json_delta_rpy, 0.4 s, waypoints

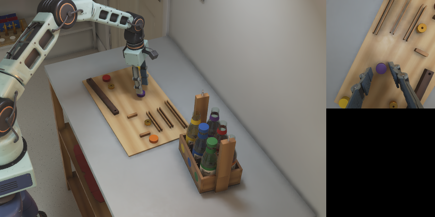R 599 316 63, 9 -9 -99, -70 -71 0, 47. Base. Camera 35 -1055 1309, 32 66 -68, 91 -41 3

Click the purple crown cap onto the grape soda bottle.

{"arm": {"position": {"x": -3.0, "y": 4.6, "z": -29.3}}, "base": {"forward": -0.1, "left": 0.0, "turn_left": 0.0}}
